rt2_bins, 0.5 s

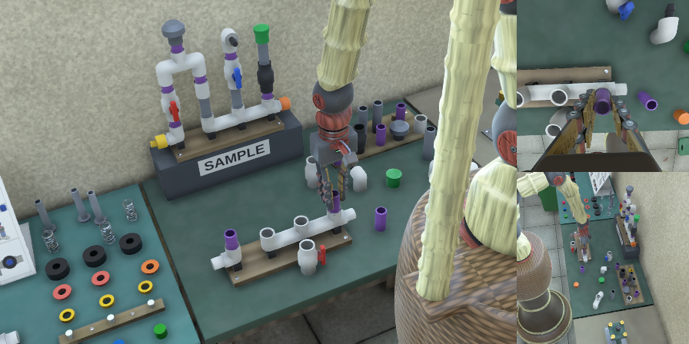R 436 130 127, 0 0 -100, 4 -100 0, 24. Base. Camera -493 565 1087, 73 -21 -65, -34 -94 -9

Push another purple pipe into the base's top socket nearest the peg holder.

0 127 128 118 128 128 128 254 128 128 128
